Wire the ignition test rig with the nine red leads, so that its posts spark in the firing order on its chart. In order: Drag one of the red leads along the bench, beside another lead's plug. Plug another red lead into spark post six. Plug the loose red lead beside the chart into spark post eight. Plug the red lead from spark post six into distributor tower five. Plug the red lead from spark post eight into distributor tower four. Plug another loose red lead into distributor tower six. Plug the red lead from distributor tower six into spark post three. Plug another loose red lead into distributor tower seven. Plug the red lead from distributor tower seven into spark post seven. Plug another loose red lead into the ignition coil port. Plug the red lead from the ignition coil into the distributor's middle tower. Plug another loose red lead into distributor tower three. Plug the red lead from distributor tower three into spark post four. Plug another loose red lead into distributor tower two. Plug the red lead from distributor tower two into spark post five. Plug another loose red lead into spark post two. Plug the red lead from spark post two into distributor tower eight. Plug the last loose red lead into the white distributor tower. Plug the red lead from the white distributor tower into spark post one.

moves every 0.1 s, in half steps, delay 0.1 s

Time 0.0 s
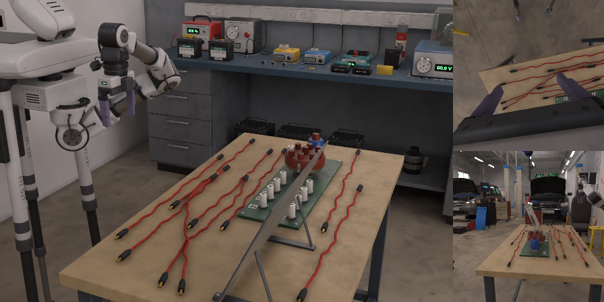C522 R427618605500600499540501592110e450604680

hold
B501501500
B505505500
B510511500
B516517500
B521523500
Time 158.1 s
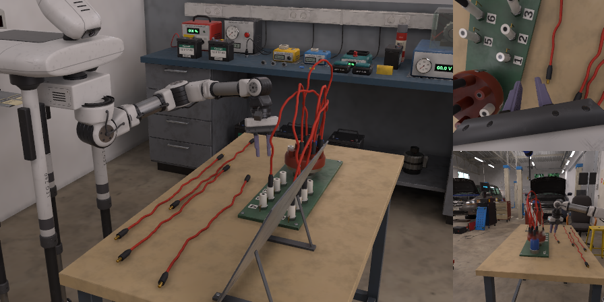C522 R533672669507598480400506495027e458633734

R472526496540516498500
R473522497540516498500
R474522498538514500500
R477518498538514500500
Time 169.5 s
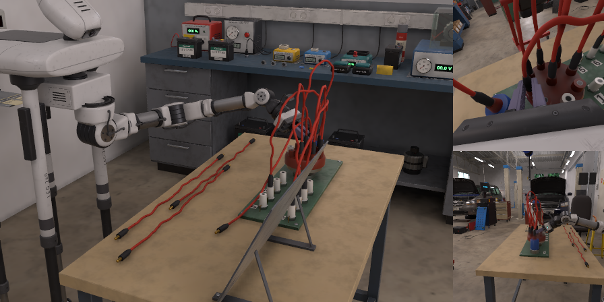C522 R576663688567550445437500422014e452656741

hold
R500498500500500500500
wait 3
R499498501499500499513
hold
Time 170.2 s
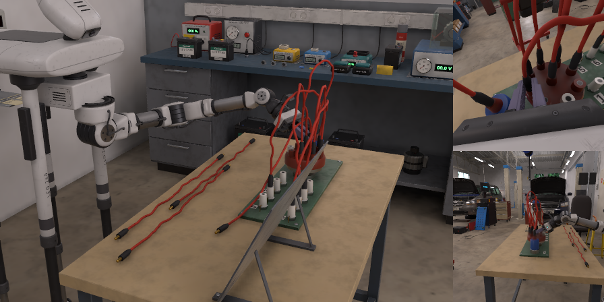C522 R576663688567550445437500423014e452655741

hold
hold
hold
hold
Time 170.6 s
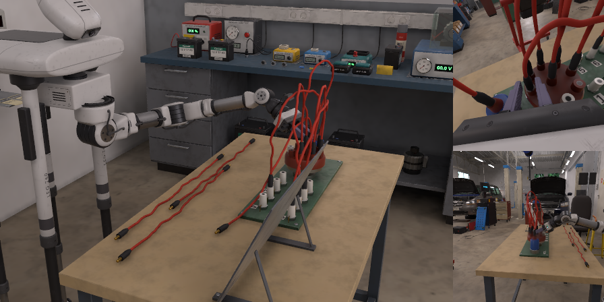C522 R576662688567549445437500423027e452656741

hold
hold
R486492509503496503500
R472482518505492507500
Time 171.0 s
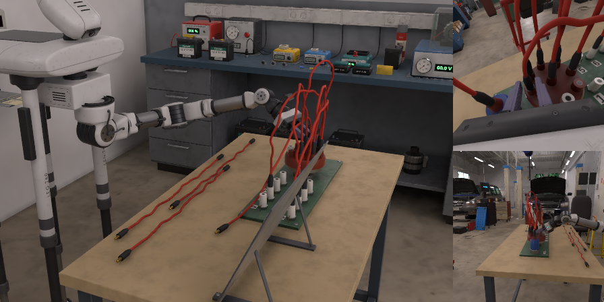C522 R576662688567550445437500422027e452656741

R455480519508486515500
R445490507509482522500
R439504487512478528500
R435514473514476529500
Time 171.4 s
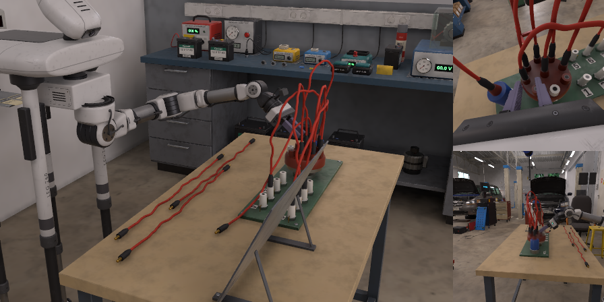C522 R567659690566560455445497416027e446648746

R435518467515474530500
R435518467515474530500
R433516463515474530500
R430516458514474532500
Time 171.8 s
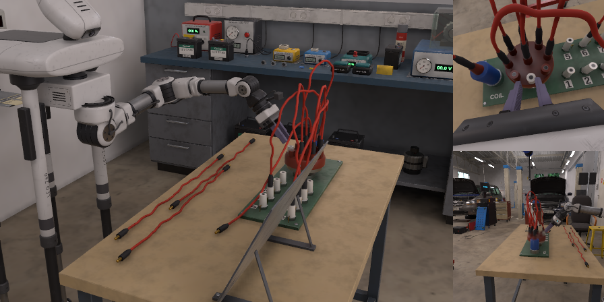C522 R554662683559576472461496408027e443633746

R426518451513474531500
R421518444510474531500
R415520436508472529500e525466464
R412518427507472528500e535486462
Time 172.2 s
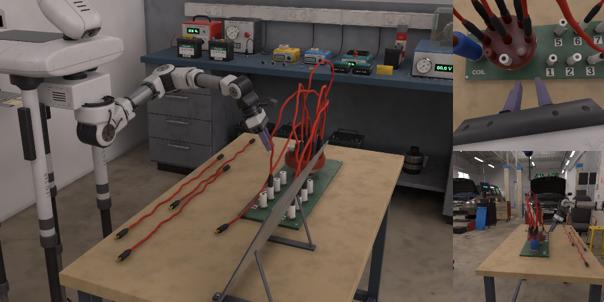C522 R539666673545589488479497402027e445620741

R413518420507474525500e544504461
R416518417505474524500e549512458
R419520414502474521500e546506456
R420520413501474520500
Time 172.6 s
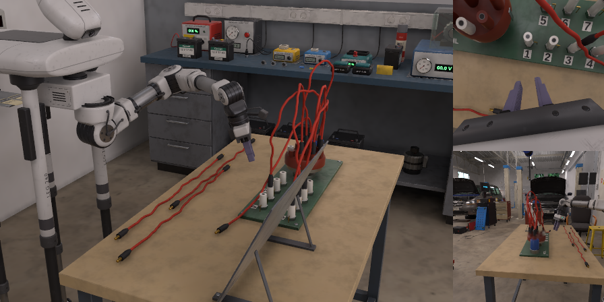C522 R522670657530595498498499400027e453619733

R424520408498474520500
R431518404495474523500
R442520401492472523500
R452520399491470524500
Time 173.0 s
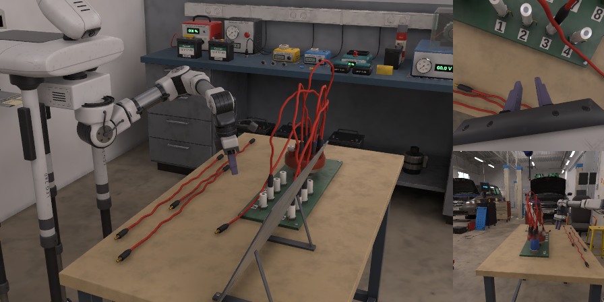C522 R507674638516599500517498401027e461618722

R465520400490468526500
R476520402487468526500
R488518407485470525500
R496516410484470523500
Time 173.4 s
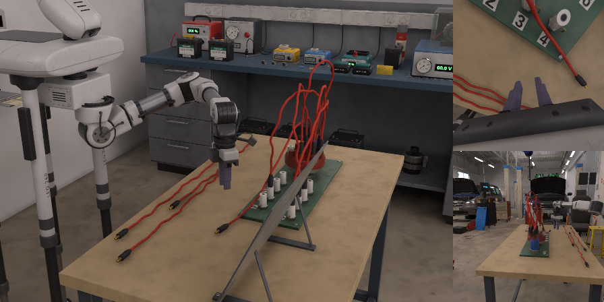C522 R501678618498600494538495408027e470620708

R502516412484470523500
R505516415484470523500
R505514421484470523500
R503512426484470523500
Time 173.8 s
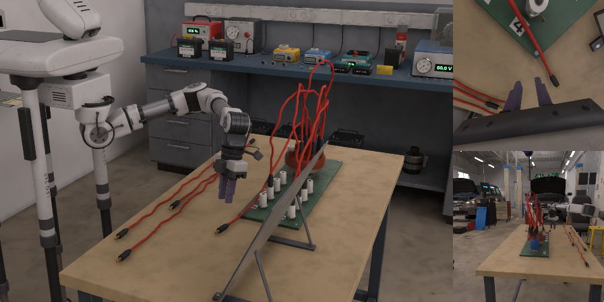C522 R501681600484597482557494418027e476627696

R503510438484470523500
R505508445484472523500
R504506457487474520500
R503504467489480517500
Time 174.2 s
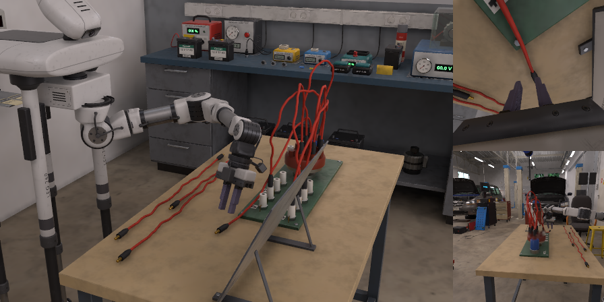C522 R502683588473591468573497432027e479633689

R502502480492484512500
R501502487493490507500
R500500494e503516500
Re500508503
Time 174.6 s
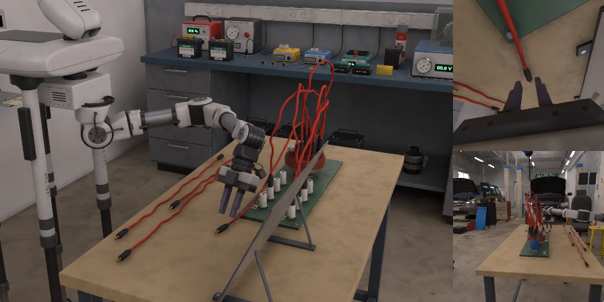C522 R502683584470587461580500440027e480637688

hold
hold
hold
hold
R494516495500498500500
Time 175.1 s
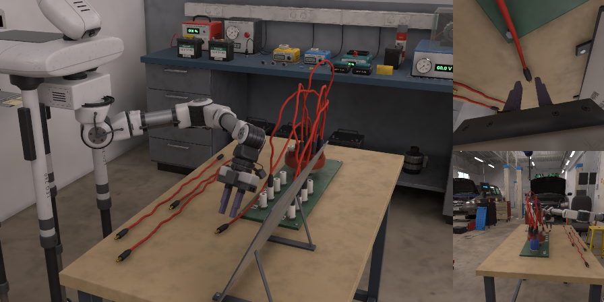C522 R502683584470587460580500440027e480638688

R490530488
R487538485500498500500
R488534486500498500500
R488528489
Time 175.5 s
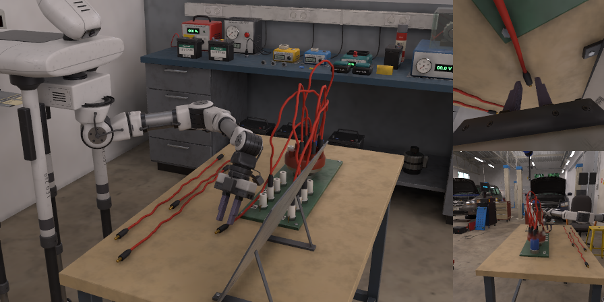C522 R501689582471587460580500441027e481640688

R493520490
R495512493
hold
hold
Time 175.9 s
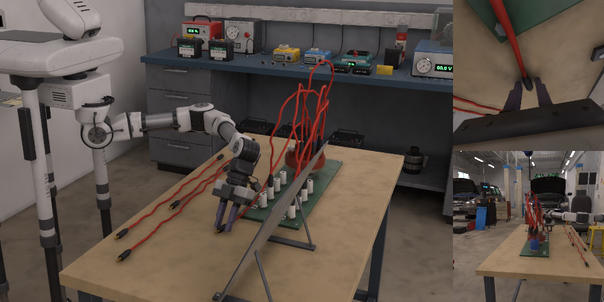C522 R499693580471587460581500441027e481642687

R501498501500500500473
hold
hold
hold
hold
